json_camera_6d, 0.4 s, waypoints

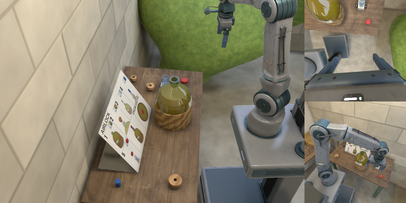R 342 -313 1546, 2 72 70, -3 -70 72, 110. Base. Camera 1952, -2 -72 -70
{"arm": {"position": [0.342, -0.313, 1.546], "rotation": [-0.999, 0.033, -0.006, -0.028, -0.698, 0.715], "gripper": 0.110}, "base": [0.000, 0.000, 0.000]}

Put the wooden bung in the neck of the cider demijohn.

{"arm": {"position": [0.295, -0.292, 1.576], "rotation": [-1.000, 0.030, -0.007, -0.026, -0.699, 0.715], "gripper": 0.103}, "base": [0.000, 0.000, 0.000]}
